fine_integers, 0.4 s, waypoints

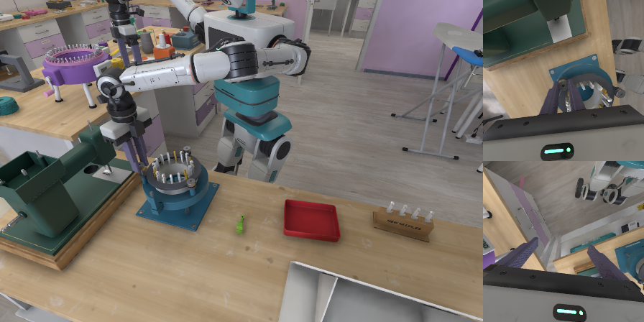R 375 -332 303, 0 0 -100, 0 100 0, 128. L 584 124 180, 0 0 -100, -93 -37 0, 22. Base. Camera 744 760 685, -52 -57 -64, -75 66 2
37540,-33239,30301,5,-31413,-9,12800,58380,12356,18000,25977,-17644,15,2224,0,0,0

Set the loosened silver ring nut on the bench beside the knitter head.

37521,-33250,30290,6,-31414,-11,12800,58360,17052,22895,21661,-22784,47,24,-2,-1,-1
